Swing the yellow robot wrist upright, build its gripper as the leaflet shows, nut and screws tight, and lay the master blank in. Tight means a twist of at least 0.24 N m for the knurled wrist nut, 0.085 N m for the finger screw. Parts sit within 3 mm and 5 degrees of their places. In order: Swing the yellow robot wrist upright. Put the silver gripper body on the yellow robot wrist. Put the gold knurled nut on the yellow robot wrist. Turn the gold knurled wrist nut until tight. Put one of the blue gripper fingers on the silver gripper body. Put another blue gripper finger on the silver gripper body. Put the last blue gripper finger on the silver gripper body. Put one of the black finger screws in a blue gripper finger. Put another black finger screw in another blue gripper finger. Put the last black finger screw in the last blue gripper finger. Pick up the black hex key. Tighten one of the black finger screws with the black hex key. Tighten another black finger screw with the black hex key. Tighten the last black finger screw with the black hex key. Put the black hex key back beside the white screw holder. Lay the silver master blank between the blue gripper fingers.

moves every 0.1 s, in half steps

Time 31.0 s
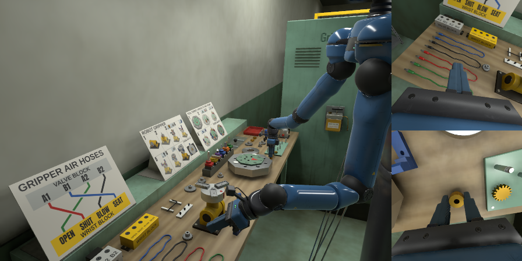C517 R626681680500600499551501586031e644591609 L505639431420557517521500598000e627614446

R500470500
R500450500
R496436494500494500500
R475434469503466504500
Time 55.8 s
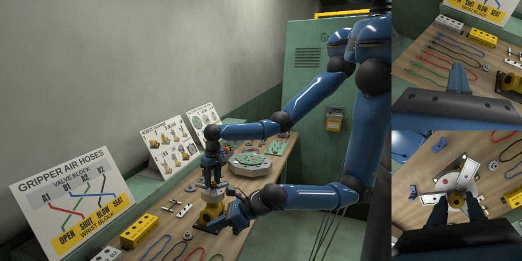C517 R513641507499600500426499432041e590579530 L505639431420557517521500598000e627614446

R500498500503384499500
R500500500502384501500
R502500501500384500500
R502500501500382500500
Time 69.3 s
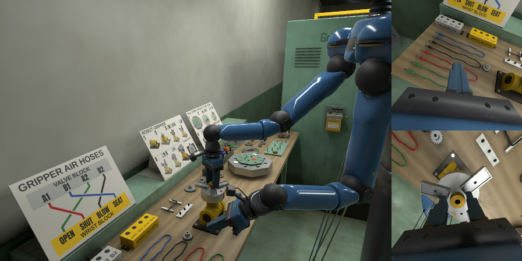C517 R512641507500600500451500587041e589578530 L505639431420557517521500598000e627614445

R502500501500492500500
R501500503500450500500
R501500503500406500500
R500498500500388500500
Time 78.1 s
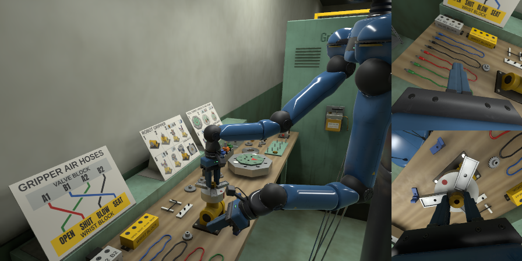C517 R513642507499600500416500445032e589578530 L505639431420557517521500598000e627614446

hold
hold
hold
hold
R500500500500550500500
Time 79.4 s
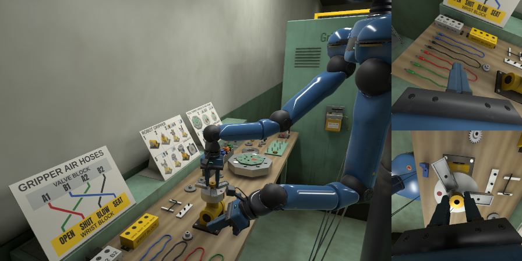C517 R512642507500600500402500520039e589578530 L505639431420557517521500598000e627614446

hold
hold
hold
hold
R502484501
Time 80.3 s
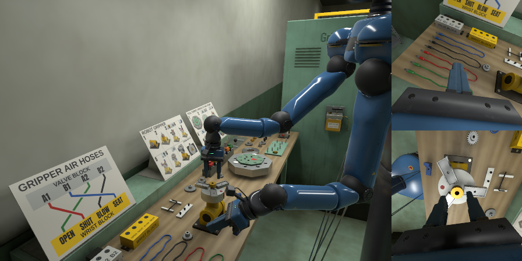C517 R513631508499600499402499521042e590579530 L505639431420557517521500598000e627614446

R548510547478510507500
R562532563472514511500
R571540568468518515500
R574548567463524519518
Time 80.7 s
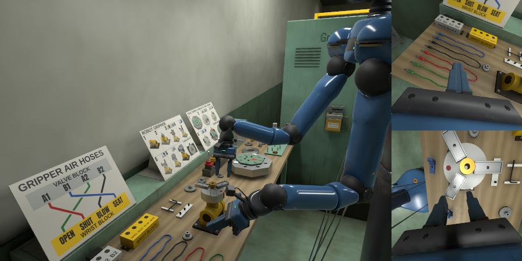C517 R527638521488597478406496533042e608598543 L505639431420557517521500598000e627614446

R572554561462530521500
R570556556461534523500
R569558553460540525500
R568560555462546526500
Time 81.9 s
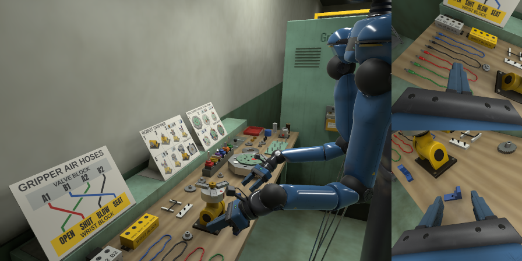C517 R558670550425557468461500592060e675612545 L505639431420557517521500598000e627614446

hold
hold
R482520491500500500478
R463542484
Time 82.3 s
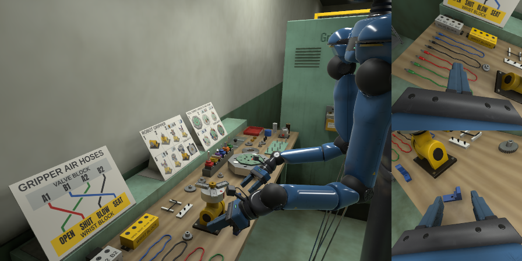C517 R555673549425557468461500592060e673612546 L505638431420557517521500598000e627614446

R462542483
R469534486
R476526490
R481520493
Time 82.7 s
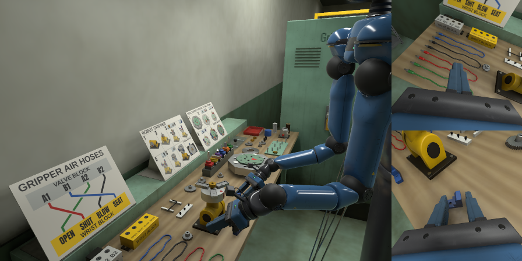C517 R548680546425557468461500592038e665613549 L505639431420557517521500598000e627614446

R491510495
hold
hold
hold
R500500500498500499462
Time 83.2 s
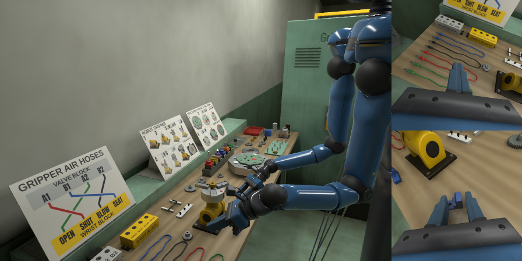C517 R548681546425557468461500592038e663614549 L505639431420557517521500598000e627614446

hold
hold
hold
hold
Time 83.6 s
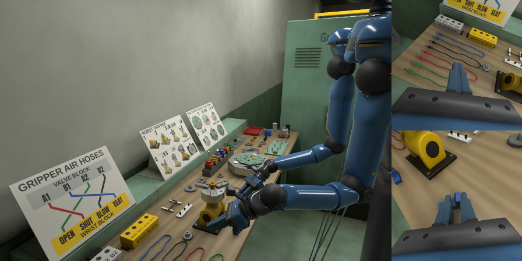C517 R548681546425557467461501592020e663614550 L505639431420557517521500598000e627614446

hold
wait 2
R500486500
R500470500
R500450500
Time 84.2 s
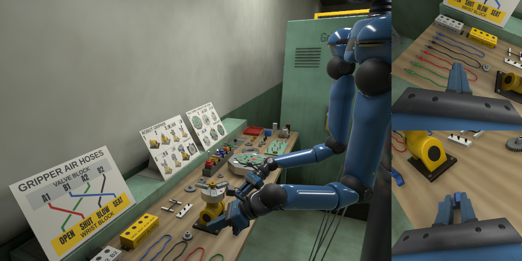C517 R548677546425558468461501592020e664614549 L505639431420557517521500598000e627614446

R496432498
R470418489501492503500
R441414479501484503500
R424414477501480503500
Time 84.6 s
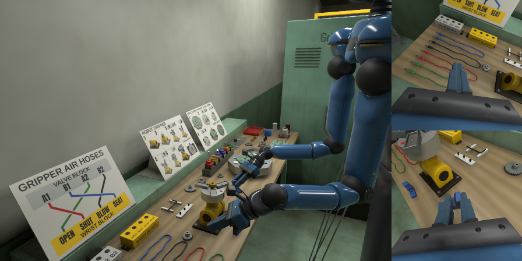C517 R539659542427557462454499589020e662614550 L505638431420557517521500598000e627614446

R420416477500478504500
R416420475500476504500
R415426472501476503500
R413430469501474503500
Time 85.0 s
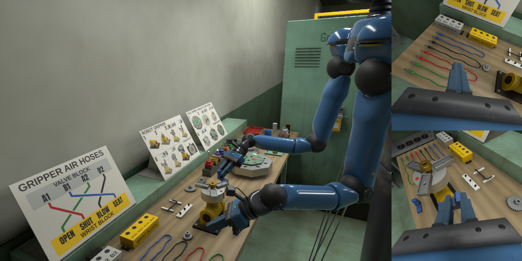C517 R521643537434556450439498579020e642612553 L505639431420557517521500598000e627614446

R412434466500472500500
R411444459501468498500
R413456447501464498500
R427474427502462496500
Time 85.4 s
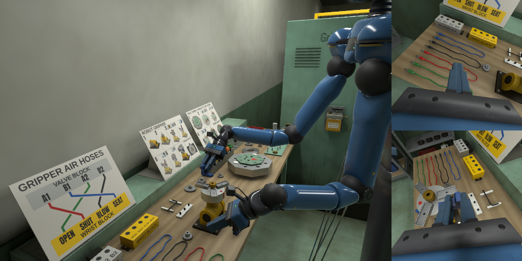C517 R501632526449557435420498561020e614602556 L505639431420557517521500598000e627614446

R448490417500462496500
R476510436499474497500
R498522468501490498500
R507518490500498500500
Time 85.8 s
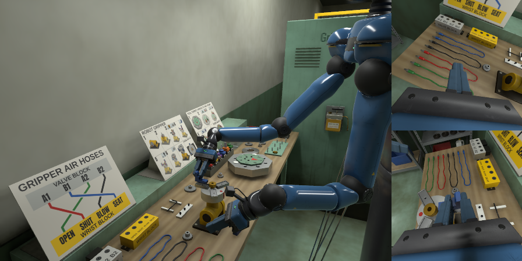C517 R496634514462558428412500547020e599591553 L504639431420557517521500598000e627614446

R507504499
hold
hold
hold
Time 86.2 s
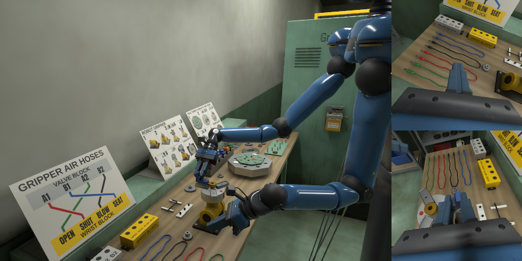C517 R497635515461557428412500547020e599592553 L505639431420557517521500598000e627614446

hold
R501502498
R500504500
R500506500
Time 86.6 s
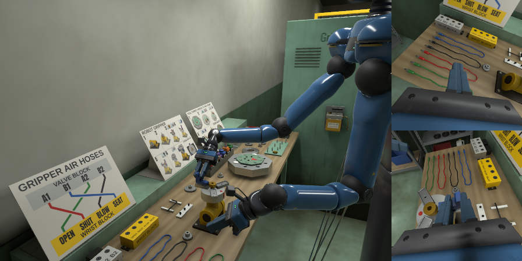C517 R497636514462557428412500547020e599591553 L505639431420557517521500598000e627614446

R502508501
R502510501
R500510500
R500506500
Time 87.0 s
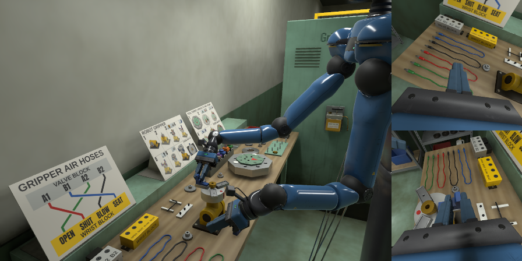C517 R497638514462557428412500547020e599591553 L505639431420557517521500598000e627614446

hold
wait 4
R500500500500500500515
R500500500500500500510
hold
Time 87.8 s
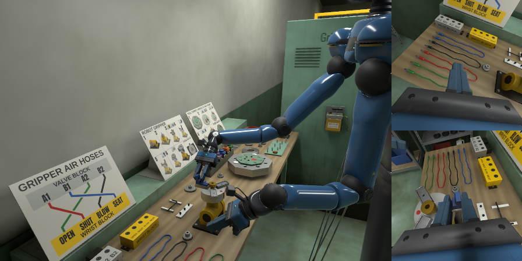C517 R497638514462557428412500547031e598591553 L505639431420557517521500598000e627614446

hold
hold
hold
hold
hold
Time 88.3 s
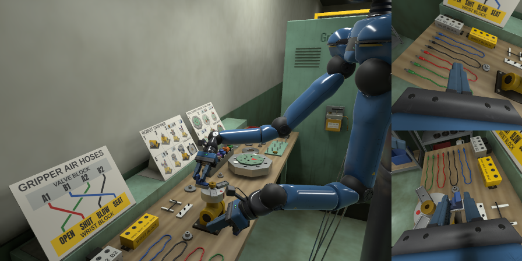C517 R497638514462557428412500547030e598591553 L505639431420557517521500598000e627614446

hold
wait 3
R503486504
R504470509
R508446515
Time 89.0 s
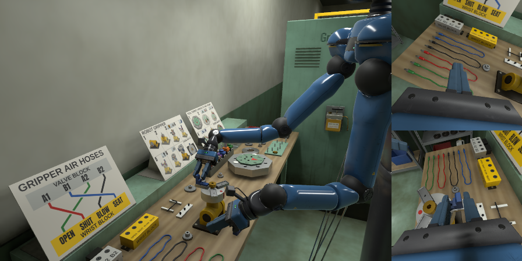C517 R497635515462557428412500547030e599592554 L505639431420557517521500598000e627614446

R519430516
R551452497501504498500
R582484472503508499500
R597510455503508499500
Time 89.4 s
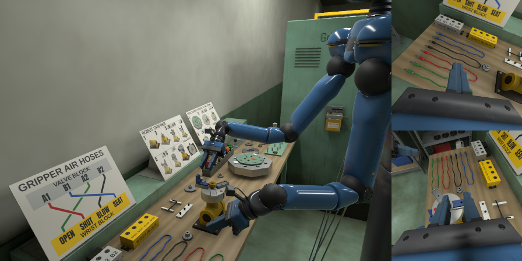C517 R507626515459559430413500550030e611600553 L504639431420557517521500598000e627614446

R596522448503506499530
R590534447501506498500
R582542450500506500500
R576554451501506498500
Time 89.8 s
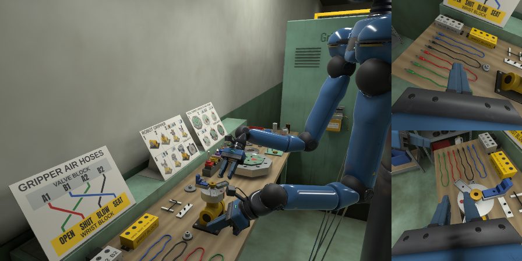C517 R527632504456560433416499554033e632610549 L505639431420557517521500598000e627614446

R573564454501506498500
R563574460501506498500
R550586467501506498500
R531596480504508497500
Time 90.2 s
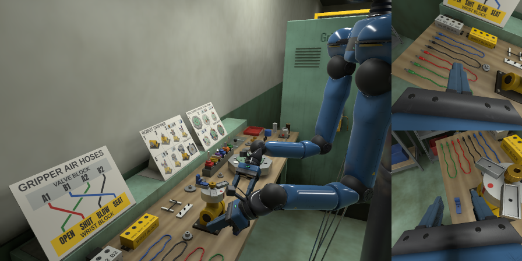C517 R541648495454561436419500559060e646613548 L505638431420557517521500598000e627614446

R514600489504508497500
R497588489
R485570486501502498500
R488538489
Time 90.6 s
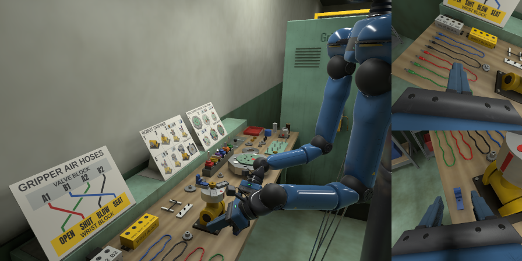C517 R541668492452563439421500562060e645613547 L505639431420557517521500598000e627614446

R497510496
hold
hold
hold
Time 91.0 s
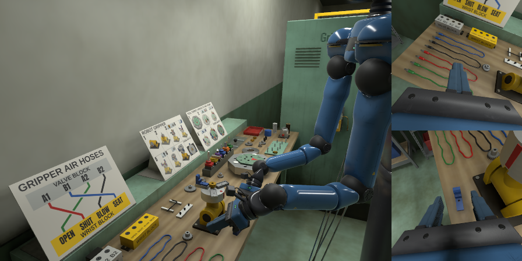C517 R541669491452563439421500562060e644612547 L505639431420557517521500598000e627614446

hold
R497500501
hold
hold
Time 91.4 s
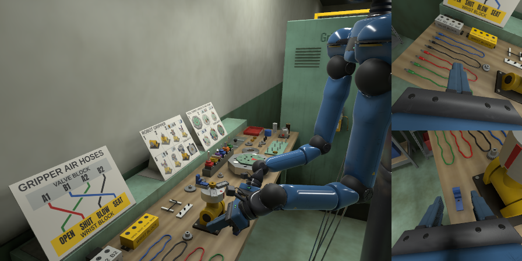C517 R540669492452563439421500562060e644612547 L505639431420557517521500598000e627614446

hold
R489522486499500502480
R478544469
R476544468
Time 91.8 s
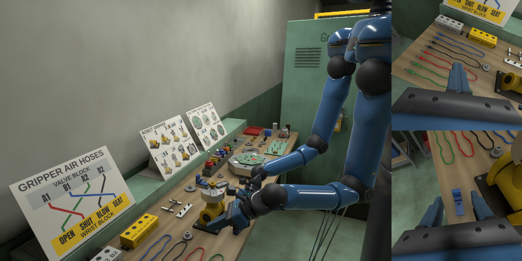C517 R538675487452563439421500562060e639611545 L505638431420557517521500598000e627614446

R481534475
R485528481
R488522485
R495510493
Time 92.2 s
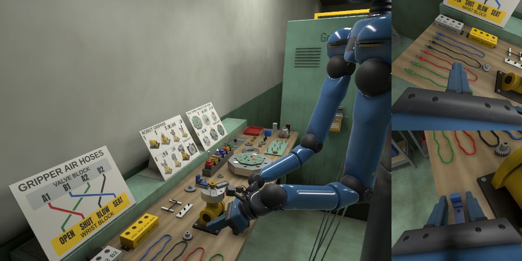C517 R534681483452563439421500562040e631609542 L505639431420557517521500598000e627614446

R499502497
hold
hold
R500498500500500500460
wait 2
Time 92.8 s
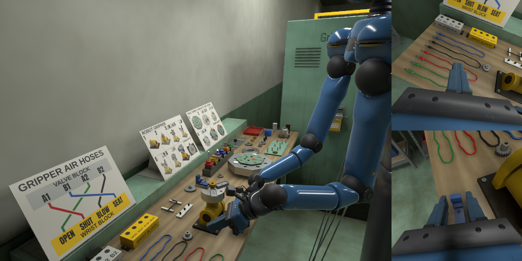C517 R534681483452563439421500562040e631609541 L505639431420557517521500598000e627614446

hold
hold
hold
hold
hold
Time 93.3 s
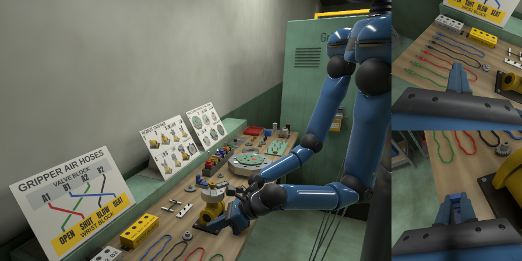C517 R534681483452563439421500562020e631609541 L505639431420557517521500598000e627614446

R500486500
R500470500
R500450500
R498432499500498500500
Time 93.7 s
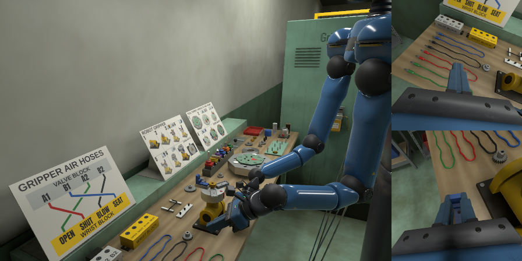C517 R534673483452563439421500562020e634610542 L505639431420557517521500598000e627614446

R492410494502488496500
R484396487505478491500
R474388485506470488500
R470390489504464488500
